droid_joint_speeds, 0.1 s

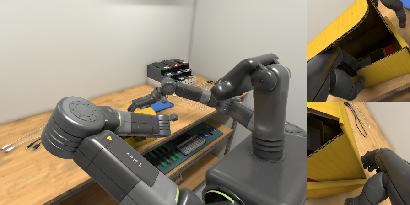R joints 96 30 -69 82 81 -59 -1, 654 -47 866, 11 13 -99, 63 76 17, 76, tips 15 1 124, 21 92 125, 4 93 125, -12 93 122, -28 94 108. L joints 138 24 -120 125 53 -73 113, 529 65 868, 28 1 -96, -96 -4 -28, 0, tips 16 -40 119, 20 -51 122, 5 -55 122, -13 -60 122, -27 -67 109. Torso joints 135. Base. Camera 7 422 1384, 67 -58 -47, -65 -76 3

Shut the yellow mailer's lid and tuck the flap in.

[0.00, 0.00, 0.00, 0.00, 0.00, 0.00, 0.00, 0.21, 0.000, 0.000, 0.000, 0.000, 0.000, 0.000, 0.000, 0.000, 0.000, 0.000, 0.000, 0.000, 0.000, 0.000, 0.000, 0.01, 0.02, 0.00, 0.02, 0.02, 0.02, -0.03, 1.00, -0.002, 0.011, 0.007, 0.000, 0.000, 0.000, 0.000, 0.000, 0.000, 0.000, 0.000, 0.000, 0.000, 0.000, 0.000, 0.000, 0.000, 0.000, 0.00]
